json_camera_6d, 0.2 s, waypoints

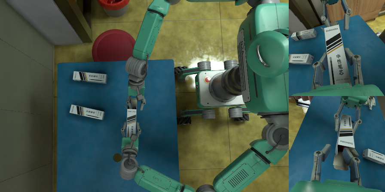R -39 51 1239, -3 79 61, -100 -3 0, 36. L -60 136 1244, 3 -74 67, 100 4 0, 42. Camera 1362, 0 -12 -99
{"right": {"position": [-0.039, 0.051, 1.239], "rotation": [-0.018, 0.614, -0.789, -0.999, -0.034, -0.004], "gripper": 0.036}, "left": {"position": [-0.060, 0.136, 1.244], "rotation": [0.026, -0.668, -0.744, 0.999, 0.036, 0.002], "gripper": 0.042}}

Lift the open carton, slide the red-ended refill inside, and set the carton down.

{"right": {"position": [-0.038, 0.034, 1.232], "rotation": [-0.017, 0.614, -0.789, -0.999, -0.034, -0.004], "gripper": 0.036}, "left": {"position": [-0.060, 0.136, 1.244], "rotation": [0.026, -0.668, -0.744, 0.999, 0.036, 0.002], "gripper": 0.038}}
